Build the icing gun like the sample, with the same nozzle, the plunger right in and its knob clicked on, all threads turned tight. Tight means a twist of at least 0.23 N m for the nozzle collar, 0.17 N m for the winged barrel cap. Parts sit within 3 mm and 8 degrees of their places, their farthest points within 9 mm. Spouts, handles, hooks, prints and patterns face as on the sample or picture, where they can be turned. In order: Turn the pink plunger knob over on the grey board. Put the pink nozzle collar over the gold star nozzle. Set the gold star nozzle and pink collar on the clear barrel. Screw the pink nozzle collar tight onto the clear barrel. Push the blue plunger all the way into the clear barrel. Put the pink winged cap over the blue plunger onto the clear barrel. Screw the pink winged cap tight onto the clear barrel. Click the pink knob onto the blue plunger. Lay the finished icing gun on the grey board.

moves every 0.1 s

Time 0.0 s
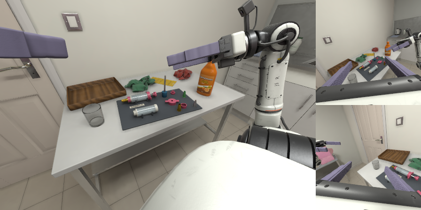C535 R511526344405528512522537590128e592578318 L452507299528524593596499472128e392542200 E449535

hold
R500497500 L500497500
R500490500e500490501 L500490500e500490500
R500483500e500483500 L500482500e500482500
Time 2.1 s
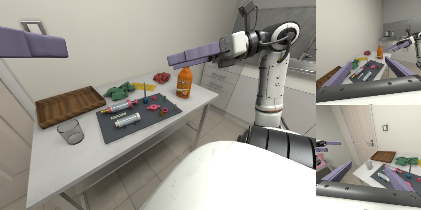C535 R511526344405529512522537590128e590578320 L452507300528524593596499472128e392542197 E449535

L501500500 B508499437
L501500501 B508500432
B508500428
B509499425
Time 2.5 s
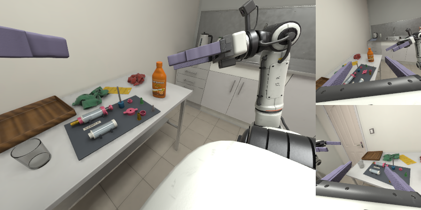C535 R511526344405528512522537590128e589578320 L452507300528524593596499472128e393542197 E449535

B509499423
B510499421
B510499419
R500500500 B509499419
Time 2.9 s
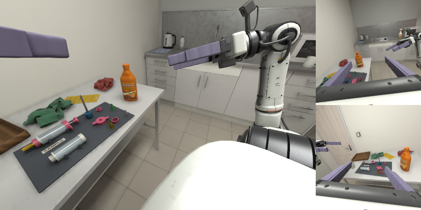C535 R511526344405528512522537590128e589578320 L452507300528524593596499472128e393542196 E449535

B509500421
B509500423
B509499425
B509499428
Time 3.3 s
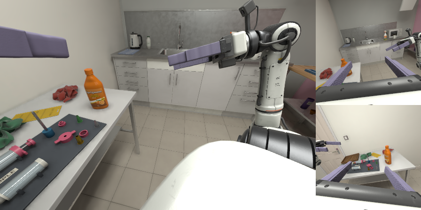C535 R511526344405528512522537590128e590578320 L452507300528524593596499472128e393542197 E449535

B508500433
B507500438
B507500443
B506499449
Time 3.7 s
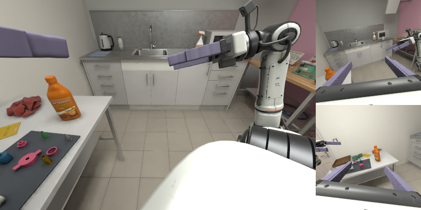C535 R511526344405528512522537590128e590578320 L452507300528524593596499472128e392542198 E449535

B505499457
R499500500 B504500464
B504500471
L499500499 B503500479
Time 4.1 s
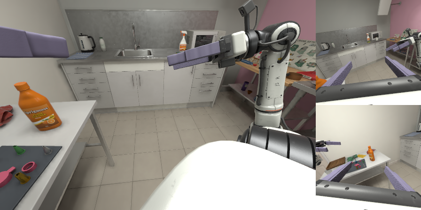C535 R511526344405528512522537590128e591578319 L452507300528524593596499472128e392542200 E449535

B501500488
R499500500 L499500499 B501500497
B509500508
R499500500 L499500500 B521501521
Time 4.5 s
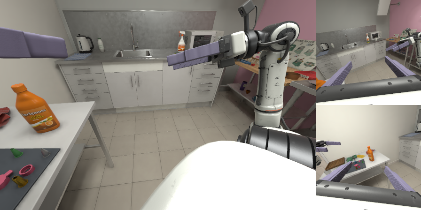C535 R510526344405528512522537590128e593578318 L452506299528523593596500472128e392542201 E449535

B535501533
R496501501 B546502544
B554502552
L498500499 B558503556
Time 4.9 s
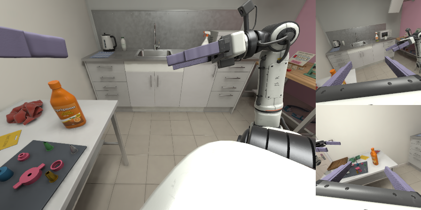C535 R510526344405528512522537590128e596578314 L452507299528524593596499472128e394542201 E449535

B559503556
B556503554
L500500500 B550502548
B541502539
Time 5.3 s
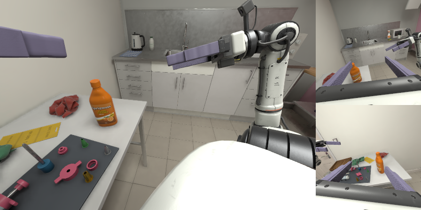C535 R510526344405529512522537590128e596578315 L452507299528524593596499472128e394542200 E449535

B529501528
R502499499 B515500515
R504499499 L504499499
L504499499
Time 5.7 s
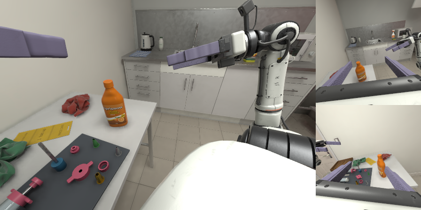C535 R511526344405529512522537590128e592578319 L452507300528524593596499471128e391542200 E449535

hold
hold
hold
hold
hold
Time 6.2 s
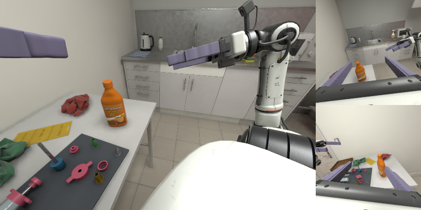C535 R511526344405528512522537590128e592578318 L452507299528524593596499472128e392542200 E449535

E507501
E528504
E559509
E592514
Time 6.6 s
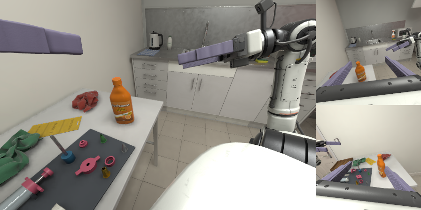C536 R523526342407528522531537587128e601578308 L460506304537524590592499462128e389541212 E455536

E620519
E638522
E643522
E636521
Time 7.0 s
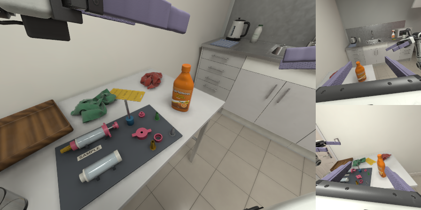C541 R580524314432528568573537557128e628576244 L506504315579524556558499418128e397540275 E487541

E617518
E588514
E552508
hold
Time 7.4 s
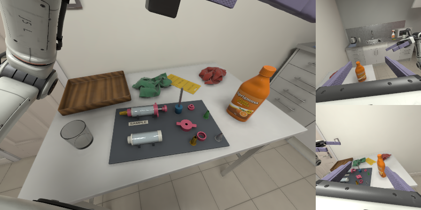C545 R608523274467528590590537521128e622575190 L542503306596524518518499402128e426538315 E512545

hold
hold
hold
hold
hold
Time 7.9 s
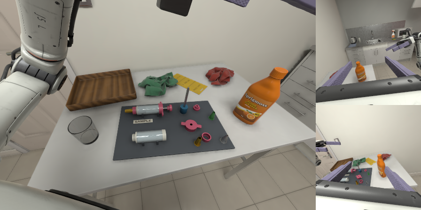C545 R609523271470528591591537518128e621575186 L544503305596524515515499401128e428538317 E514545

R494510505496499502460 L501512505498497503460
R486522511492497503460 L503525512495493506460
R478534517488496504460 L505539519492488509460
R472543520484496506460 L506550523489485511500
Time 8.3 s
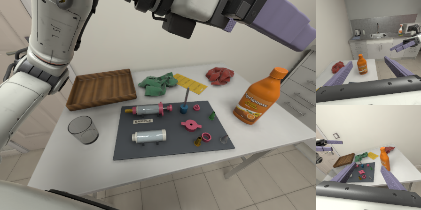C545 R602534276464540585588545516089e620574185 L545516311590535524529492405113e429538317 E514545

R469549522482496507460 L506557527488482512460
R468551523481496507462 L505560529489480513460
R468551524480496506500 L505560529489479513469
R468551523480497505500e517465504 L505560528490478512500
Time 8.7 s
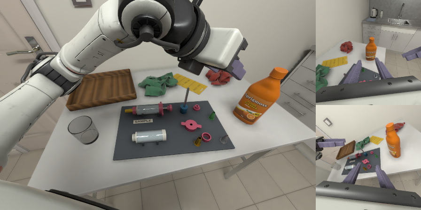C545 R587557287455558567582557506050e623568184 L548543323571557541558485420053e436541318 E514545

R470548522481498505500e520458509 L504560528491477511500
R473543519483498504500 L503559527492477511500
R480533515487499502500 L503559527493477510500
R487521510492499501500 L504559527494476510500
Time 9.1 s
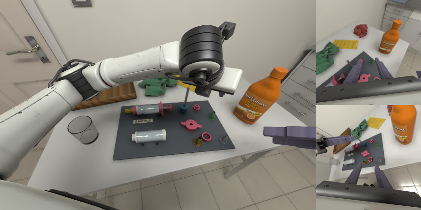C545 R577573294450570551579561495050e632549190 L550569336544572554584488448053e449545317 E514545

R494510505496500501500 L503558526495476509500
R499503502 L503556525496476509500
L503553525498479508500
L504547523499483506500
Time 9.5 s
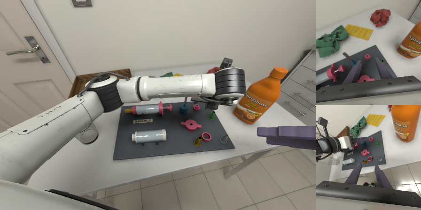C545 R576575295449571549579561493050e633545192 L551594347513579560598499480053e466550312 E514545

L503535520500490503500
L502523515
L502511508500500499500
L501503503
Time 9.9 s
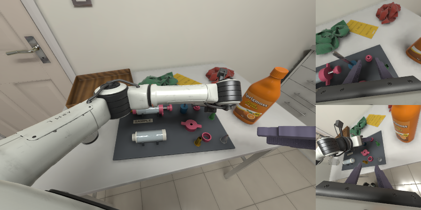C545 R576575295449571549579561493050e633545192 L552602353508579561599500486053e471554309 E514545

L501500500
hold
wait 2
L501508506
L502516512
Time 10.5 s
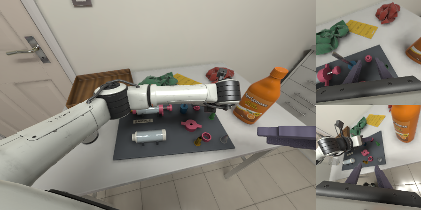C545 R576575295449571549579561493050e633545192 L552604354509579561599500486053e471554310 E514545

L502520515
L502519515
L501514511
L501510507
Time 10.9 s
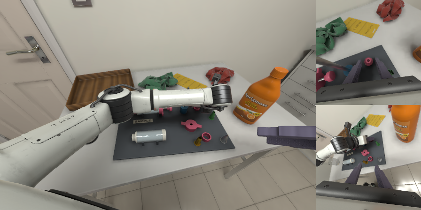C545 R576575295449571549579561493050e633545192 L553611360508579561599500486053e472557308 E514545

L501507506
L501506505
hold
L500501501
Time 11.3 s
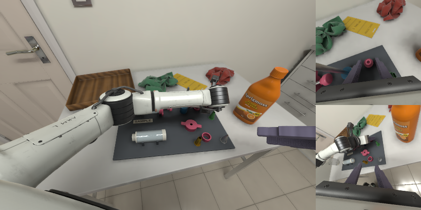C545 R576575295449571549579561493050e633545192 L553614362509579561599500486053e473558307 E514545

L500500500500500500460
L500500500500500500460
L500500500500500500460
hold
L500500500500500500460
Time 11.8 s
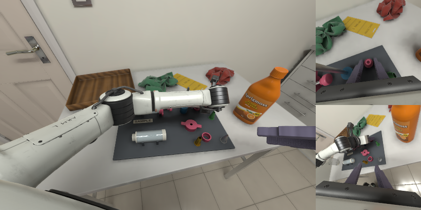C545 R576575295449571549579561493050e633545192 L553614362509579561599500486034e473558307 E514545

L500500500500500500466
hold
hold
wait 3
R491495501502501507500 L500489500
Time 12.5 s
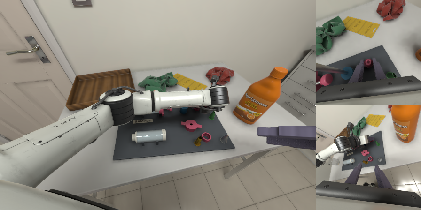C545 R575575295448570550578562493050e633545192 L553614362509579561599500486032e473558307 E514545

R481490503503502515500 L500478499500501500500
R471485503504503524500 L498471494498506499500
R464481504506503530500 L495471487497514498500
R460478504506502534500 L491476478496524496500
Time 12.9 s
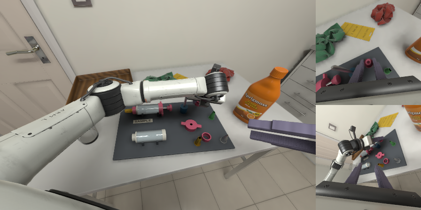C545 R561568297428542556548588496050e630553188 L552601357520580557596497471032e466554312 E514545

R459476503504501536500 L489482469496533494500
R460476503504499536500 L488483465497537492500
R462477503504497536500 L487483463499537491500
R465478502503495534500e468563514 L487483463501536489500
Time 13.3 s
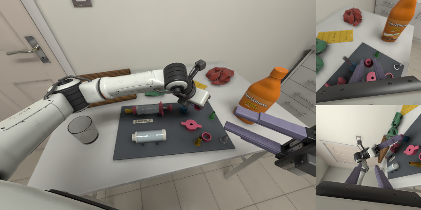C545 R544557298417494555494600502050e624571189 L546593342555576534566486426032e438555315 E514545

R468480500502493530500 L487482463503536487500
R475485499502494523500 L486481463505536485500
R483490499501496515500 L485481462507534483500
R492495500500498507500 L485479463508531481500
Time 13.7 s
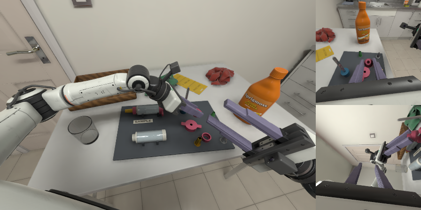C545 R534551298419467548464593503050e609592195 L539585326581558505516485402032e414559310 E514545

R498499500500499502500 L485477464508528479500
L486470466508523474500
L486462468507516470500
L486455472504506468500
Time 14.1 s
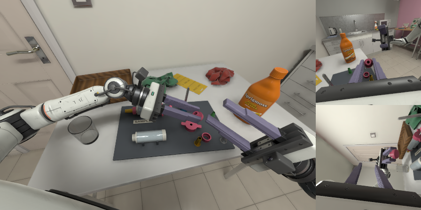C545 R534551298419467548463593502050e608593195 L533571311596523484484498401032e400569298 E514545

L487451478501499467500
L489453483498495469500
L490458488496494473500
L492468492496495480500
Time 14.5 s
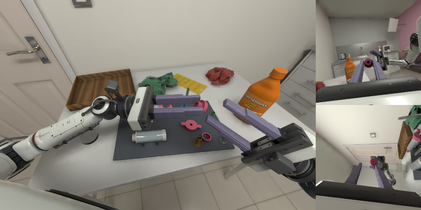C545 R534551298419467548463593502050e609593195 L528551304598481490490501400032e396585281 E514545

L495478495497496486500
L498488497499498492500
hold
L500500500
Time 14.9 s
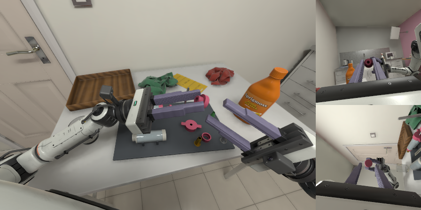C545 R534551298419467548463593502050e609593195 L527547303596472493493500400032e399591275 E514545

hold
R499500501
R493498505
R486495510500501499500
R484494510
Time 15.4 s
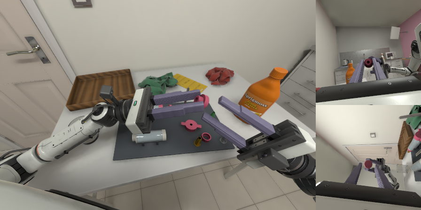C545 R531550300419467548464593503050e609593199 L527547303596472493493500400032e399591275 E514545

R487495508
R490496506
R492497505
hold
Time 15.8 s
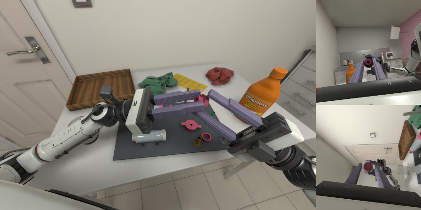C545 R526548303419467549464593503050e610593205 L527547303596472493493500400032e399591275 E514545

R499500501
R500500500500500499460
R500500500500500500460
R500500500500500500460
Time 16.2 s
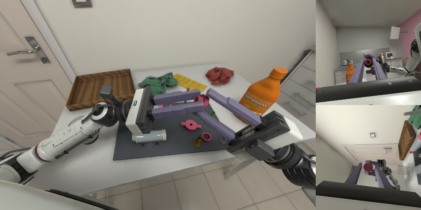C545 R526548303419467549464593503044e610593205 L527547303596472493493500400032e399591275 E514545

R500500500500500500460
R500501500500500500490
R500501500500500500490
R500500500500500500490
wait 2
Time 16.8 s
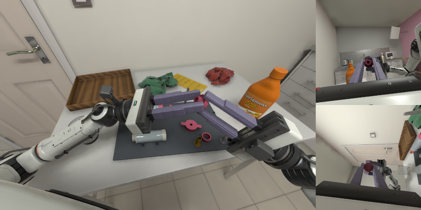C545 R526548303419467549464593503032e610593205 L527547303596472493493500400032e399591275 E514545

hold
hold
hold
L500500500500500500519
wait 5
